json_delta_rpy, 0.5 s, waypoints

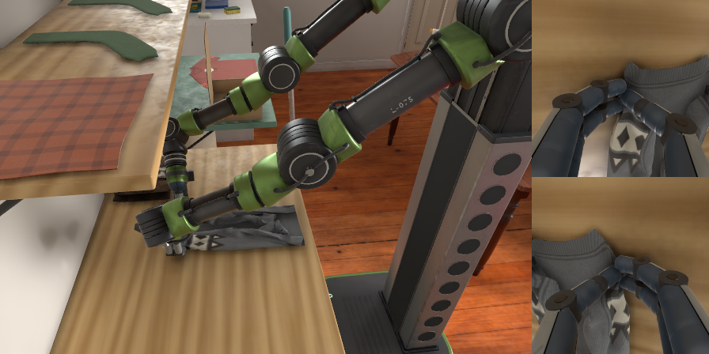R 664 -70 17, 0 22 -98, 8 -97 -22, 0, tips 0 -8 145, 12 3 146, -12 5 147. L 666 62 16, 0 -22 -97, -7 -97 22, 0, tips 0 9 145, 12 -3 146, -12 -3 146. Base. Camera 503 767 784, -8 -78 -61, -99 11 -1

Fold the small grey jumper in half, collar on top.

{"right": {"position": {"x": -5.0, "y": 0.5, "z": 25.0}, "rotation": {"roll": 0.0, "pitch": -7.8, "yaw": 0.0}, "thumb": {"thumb_x": 0.0, "thumb_y": 30.8, "thumb_z": -20.1}, "index": {"index_x": 0.0, "index_y": -23.4, "index_z": -14.0}, "middle": {"middle_x": 0.0, "middle_y": -24.7, "middle_z": -14.6}}, "left": {"position": {"x": -5.0, "y": 0.5, "z": 25.0}, "rotation": {"roll": -0.2, "pitch": -7.7, "yaw": 0.0}, "thumb": {"thumb_x": 0.0, "thumb_y": -31.3, "thumb_z": -19.8}, "index": {"index_x": 0.0, "index_y": 22.3, "index_z": -13.1}, "middle": {"middle_x": 0.0, "middle_y": 22.5, "middle_z": -13.1}}, "base": {"forward": -0.1, "left": 0.5, "turn_left": 0.0}}
